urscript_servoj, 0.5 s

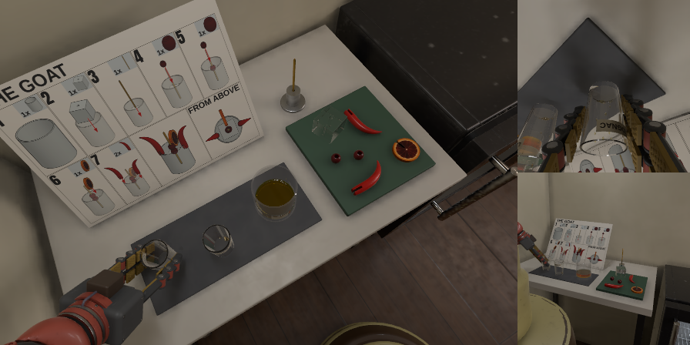R joints -59 24 53 60 -49 52 118, 502 469 38, 52 -27 -81, 42 90 -3, 45. Torso joints 258. Camera 366 274 610, 41 -3 -91, -21 -97 -7
servoj([-1.0315, 0.4154, 0.9280, 1.0487, -0.8484, 0.9076, 2.0558])
rq_move(168)
set_torso([0.258])

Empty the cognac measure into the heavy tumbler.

servoj([-1.0297, 0.4196, 0.9253, 1.0475, -0.8432, 0.9090, 2.0469])
rq_move(127)
